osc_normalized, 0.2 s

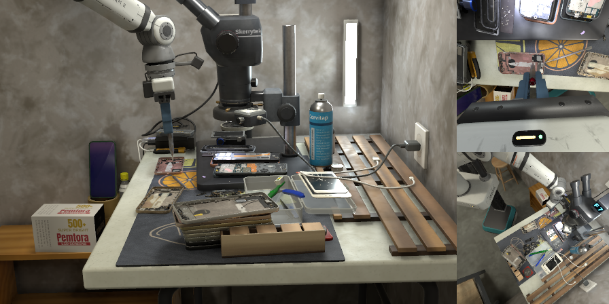R 57 716 107, 4 4 -100, 81 -58 1, 10. Camera 1230 -196 450, -70 66 -27, 69 72 -4

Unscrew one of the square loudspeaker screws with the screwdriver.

[0.000, 0.003, -0.001, 0.028, 0.030, -0.654, 0.99]
